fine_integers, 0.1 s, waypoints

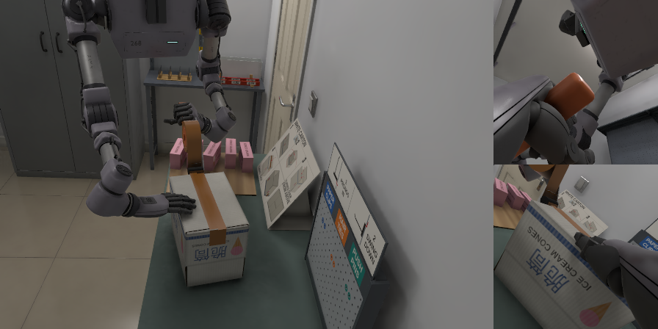R 523 -88 1019, -4 31 -95, -19 93 31, 30, tips 56 103 74, 30 143 97, 5 153 102, -20 143 98, -44 122 86. L 125 24 1180, -7 -100 0, -33 2 -94, 6, tips 15 -10 124, 20 -33 77, 5 -29 77, -10 -25 73, -24 -26 76. Base. Camera 1408 -264 1803, -76 37 -53, 39 92 8
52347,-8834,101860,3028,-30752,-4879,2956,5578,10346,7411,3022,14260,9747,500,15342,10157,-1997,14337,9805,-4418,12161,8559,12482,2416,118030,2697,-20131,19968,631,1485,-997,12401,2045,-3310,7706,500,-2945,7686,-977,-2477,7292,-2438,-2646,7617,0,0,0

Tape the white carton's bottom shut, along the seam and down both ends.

52100,-9227,100696,2827,-30825,-3946,1476,5587,10340,7414,2925,13087,10836,500,13643,11657,-1901,13875,10283,-4446,12276,8460,10985,2582,115228,2054,-20550,20141,644,1452,-1003,12429,2020,-3320,7439,500,-3001,7013,-977,-2627,6808,-2424,-2589,7412,-7,-10,-2
